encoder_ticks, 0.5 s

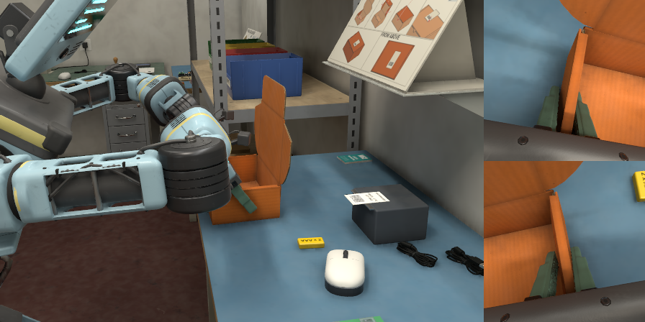R joints 130 22 -95 109 -122 89 -86, 568 -59 37, 57 -7 -82, -9 -100 3, 20. L joints 134 42 -102 113 -118 70 -106, 593 160 27, 54 -6 -84, -9 -100 1, 16. Torso joints 270. Base. Camera 291 -1000 474, 26 91 -32, 96 -28 -3
3531,2296,965,3290,665,3057,1064,20,3574,2522,892,3338,704,2840,839,16,270,0,0,2048

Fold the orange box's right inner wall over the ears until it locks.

3523,2317,971,3300,661,3038,1070,5,3563,2523,885,3338,679,2829,849,16,269,0,0,2048
